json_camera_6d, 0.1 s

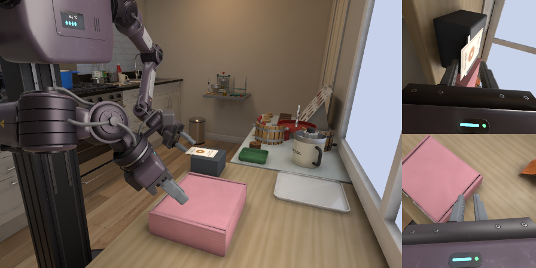R -44 124 489, 56 68 47, 40 28 -87, 16. L -43 52 950, 76 52 -40, 37 -84 -40, 39. Base. Camera 424, 2 -95 -30
{"right": {"position": [-0.044, 0.124, 0.489], "rotation": [0.727, -0.678, 0.111, 0.397, 0.282, -0.873], "gripper": 0.016}, "left": {"position": [-0.043, 0.052, 0.950], "rotation": [0.539, -0.152, 0.828, 0.372, -0.839, -0.397], "gripper": 0.039}, "base": [0.000, 0.000, 0.000]}

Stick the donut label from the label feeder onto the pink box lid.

{"right": {"position": [-0.044, 0.125, 0.489], "rotation": [0.727, -0.677, 0.111, 0.397, 0.283, -0.873], "gripper": 0.016}, "left": {"position": [-0.043, 0.052, 0.951], "rotation": [0.539, -0.151, 0.829, 0.374, -0.839, -0.396], "gripper": 0.000}, "base": [0.000, 0.000, 0.000]}
